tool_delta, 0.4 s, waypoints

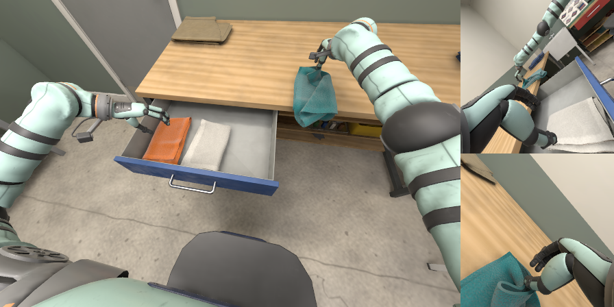R 315 361 584, 5 96 28, 18 -28 94, 16, tips 12 23 104, 18 52 105, 4 52 104. L -241 359 300, 33 94 9, -91 34 -25, 53, tips 13 -6 105, 18 -72 105, 4 -72 105. Base. Head 12 46. Camera 1231, -5 87 48, 100 5 0

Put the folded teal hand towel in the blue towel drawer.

R484494462502500500532t500483501i500521501m500520501 L500500500500500500501t500500500i500500500m500500500 B500500500
